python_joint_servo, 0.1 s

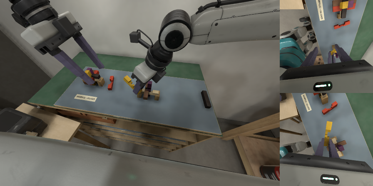R joints 112 18 -103 108 104 -58 28, 400 60 113, 10 34 -94, 86 -51 -9, 19. L joints 118 66 -95 113 -57 88 -40, 380 215 206, -1 -37 -93, 100 -1 0, 76. Torso joints 355. Base. Head 9 53. Camera 143 11 435, 59 9 -80, 15 -99 0
right.servo_j([1.961, 0.316, -1.804, 1.877, 1.816, -1.015, 0.497])
right.gripper.move(0.019)
left.servo_j([2.056, 1.155, -1.654, 1.977, -0.991, 1.534, -0.697])
left.gripper.move(0.076)
torso.move(0.355)
base.move(0.000, 0.000, 0.000)
head.move(0.155, 0.928)

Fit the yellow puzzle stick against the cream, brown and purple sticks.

right.servo_j([1.890, 0.575, -1.717, 1.986, 1.852, -0.950, 0.128])
right.gripper.move(0.000)
left.servo_j([2.025, 1.086, -1.624, 1.944, -0.895, 1.376, -0.670])
left.gripper.move(0.056)
